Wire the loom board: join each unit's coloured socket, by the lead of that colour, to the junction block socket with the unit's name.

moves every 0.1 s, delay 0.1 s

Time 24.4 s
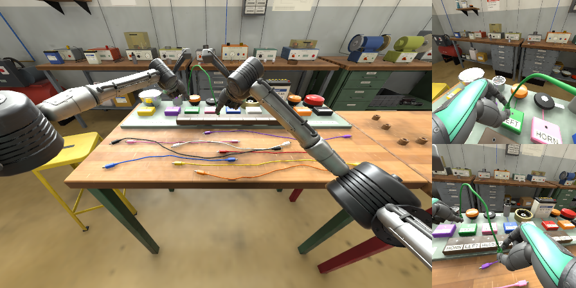C540 R507562369456585529545492589001t515535624i516557626m506545563r490542556l478541551e574565284 L471565405543579544563509423000t514465624i516443625m507456564r490457557l478459552e428533288 E500527

R492506505504504515500 L506510511504495492500t502494498i501506498
R495504503503503512500 L504512507503496495500t501497499i500503499m500500501r499500501l501501501
R497502501502502507500 L501511503m500501502r500501502l501501502
L500510500501499499500m500501503
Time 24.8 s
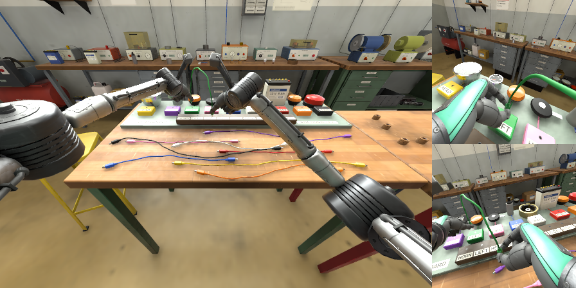C540 R502564372439571536550499586001t515535624i516557626m506545563r490542556l478541551e574571281 L474569411547572552570506428001t514465624i516442625m507455564r490457557l478459552e434537289 E500527

L500506499r500501502l500501502
hold
hold
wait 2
L500501500
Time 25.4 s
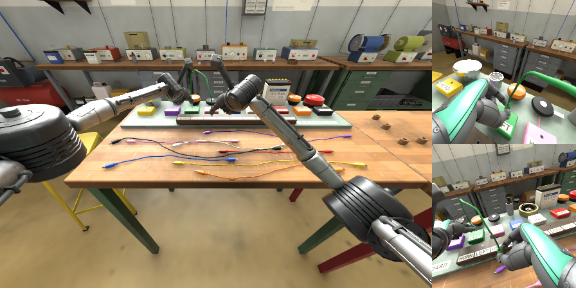C540 R502564372439570537551499586001t515535624i516557626m506545563r490542556l478541551e574572281 L474572411547571552570506429001t514465624i516442625m507456566r490459559l478460554e434538290 E500527

L500503500
L500505499499500499500
L499506499
L499507499
